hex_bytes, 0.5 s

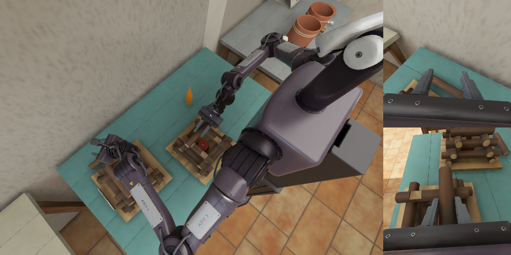R 78 799 313, -51 64 -57, -75 0 66, 29. L -363 764 221, -77 60 23, 29 0 96, 52. Base. Camera 964, 5 92 39, 100 -5 0

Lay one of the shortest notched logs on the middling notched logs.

775808869800800800FFF8048067F980080080086A800800800
